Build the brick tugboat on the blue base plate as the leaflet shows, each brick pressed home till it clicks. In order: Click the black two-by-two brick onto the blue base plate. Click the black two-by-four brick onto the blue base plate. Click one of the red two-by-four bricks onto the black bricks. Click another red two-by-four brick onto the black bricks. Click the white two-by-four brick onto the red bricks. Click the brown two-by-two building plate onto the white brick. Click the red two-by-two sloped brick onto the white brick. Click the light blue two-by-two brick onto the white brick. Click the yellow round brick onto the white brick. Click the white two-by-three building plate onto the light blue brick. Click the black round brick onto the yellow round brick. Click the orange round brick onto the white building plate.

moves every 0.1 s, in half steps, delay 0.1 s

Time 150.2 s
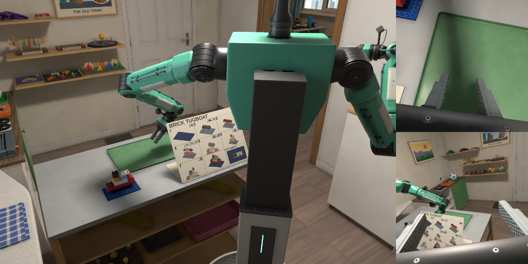C527 R649574589414507551551502586110e685650514 L438701617442575468453501588041e425607573

L575518571504520495500
L577520567504520495500
L580522564504518495500
L583522556501518496500
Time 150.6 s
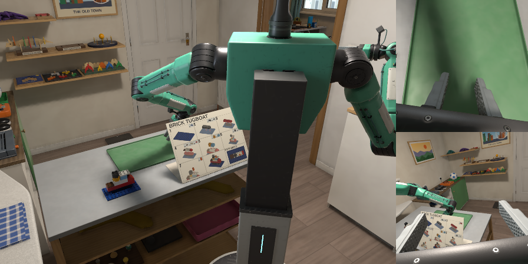C527 R649574588414507551551502586110e685650514 L455706632440577478466500594041e437615582

L587522547501516496500e568528546
L587524534501512496500e566526541
L574518519
L555514502
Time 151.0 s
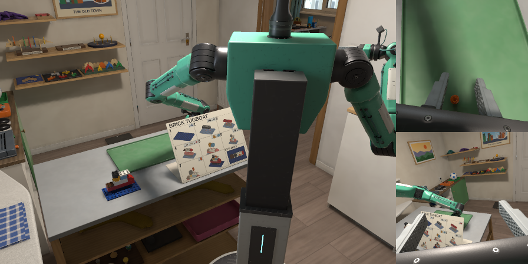C527 R650574589414507551551502586110e685650513 L473711640440579484474501597041e450621590

L527506496
L508502497
hold
L499498497500502500500
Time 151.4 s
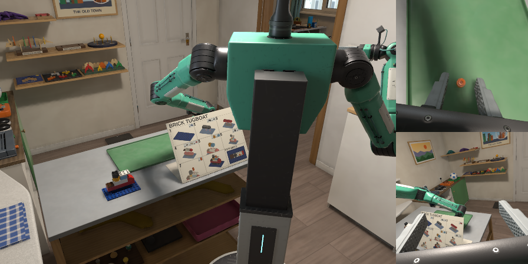C527 R650573588414507551551501586110e685650513 L477712640440579484474500597041e453622591

L499498497
L499502497
L493514497
L489528496
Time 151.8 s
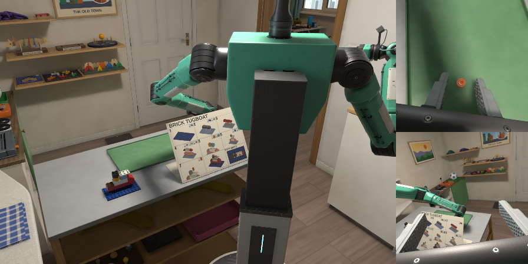C527 R650574588414507551551502586110e685650513 L476714640440579484475500597041e453623591

L490532498
L494528498
L498516499
L501506498
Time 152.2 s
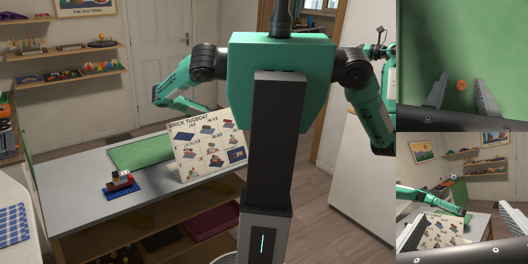C527 R650574589414507551551502586110e685650514 L475720640440579484475501597041e455625591

hold
L499498497502500501460
hold
hold
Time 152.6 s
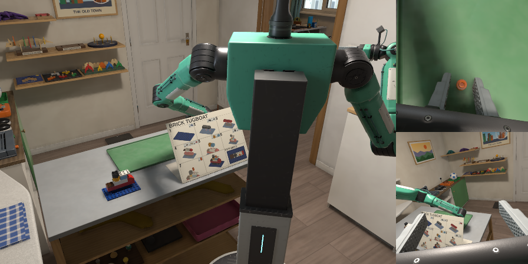C527 R650574588414507551551502586110e685650514 L475720640440578485475500597015e455625590

hold
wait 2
L499474497
L493452497
L462452494501498498500
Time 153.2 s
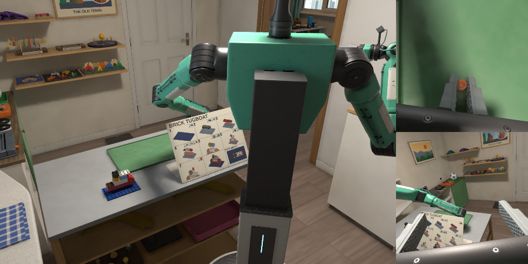C527 R650574589414507551551502586110e685650513 L475716640440579485475499597014e452623590

L426462486500494500500
L411468469500490500500
L411470452498486499500
L415470437498482499500e433458457
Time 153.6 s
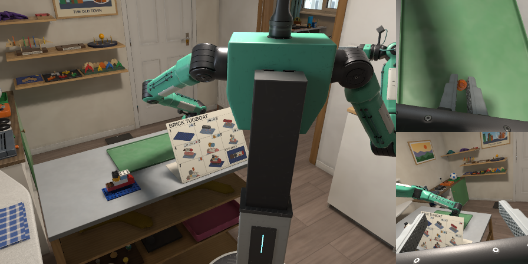C527 R650574588414507551551502586110e685650513 L460708635441579482470500595014e438616583

L420470430500480500500
L425472423500478500500
L428474420500476500500
L433474418500476500500
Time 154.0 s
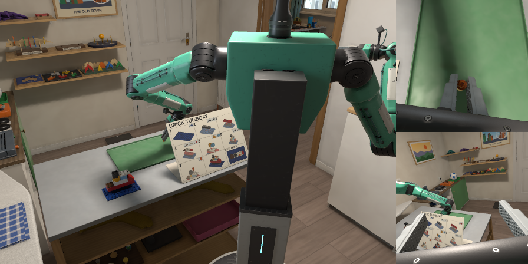C527 R649574588414507551551502586110e684650513 L442702620445579473456500590014e424606571

L437476415500476500500
L438478411499476502500
L441478410498476499500
L446476408498476499500
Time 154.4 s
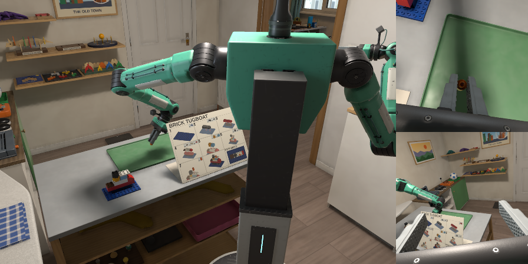C527 R649574588414507551551502586110e684650513 L427697599451579462439500579014e414595559

L449478407500476500500
L452480404500476500500
L455482403500476500500
L460484400500478500500
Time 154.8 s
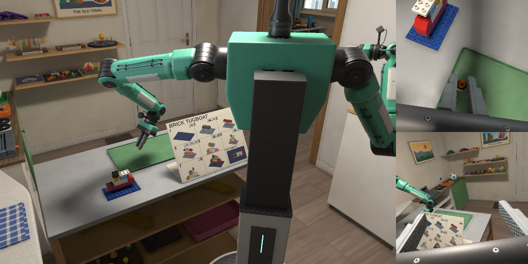C527 R649573588414507551551502586110e684650513 L416693579459579454426500567014e407581548

L462484399500478500500
L468486397500478500500
L475490394498480499500
L487496392498482499500
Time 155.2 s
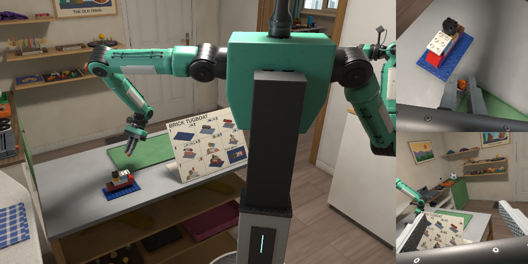C527 R649573588414507551551502586110e684650513 L409690560465579449417499556014e405568541

L499500399500486500500
L510504420500492500500
L516506442
L512504468
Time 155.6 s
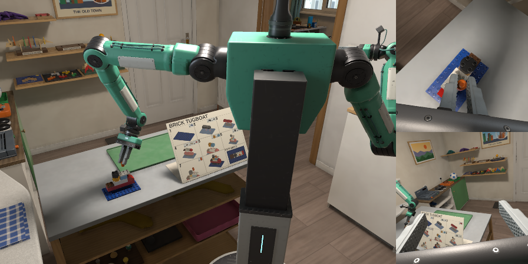C527 R649573588414507551551501586110e684650514 L409691540470579446413500548014e405562539

hold
hold
hold
L501504498
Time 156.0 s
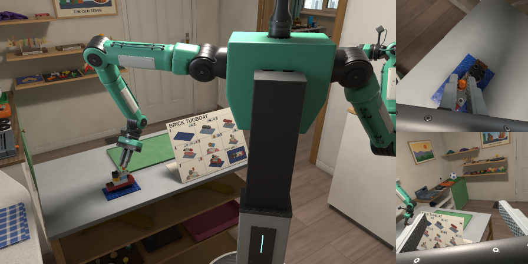C527 R649574589414507551551502586110e684650514 L410691538470579446413500548014e405562539

L502508501
L502512501
L500514500
L501514498
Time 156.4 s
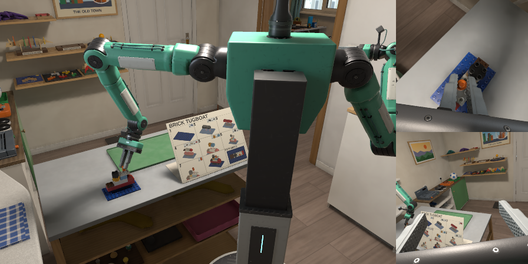C527 R649574589414507551551502586110e684650514 L410694538470579446413500548014e405565540

L501512496
L501508496
L501504498
L501504498
